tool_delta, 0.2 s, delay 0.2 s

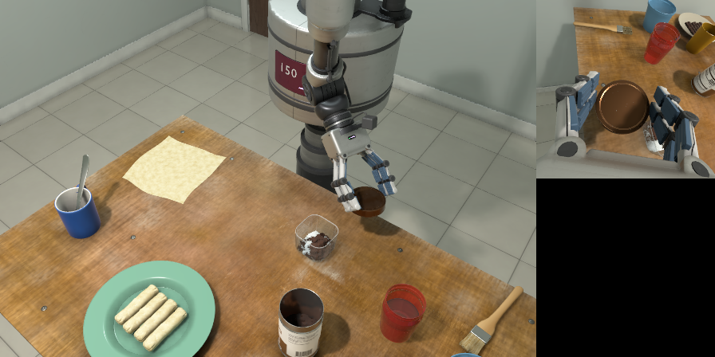R 212 737 702, 37 63 -68, -87 -1 -49, 84. Camera 867, 0 70 72, 100 1 0

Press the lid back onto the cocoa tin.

R556573478486512509490
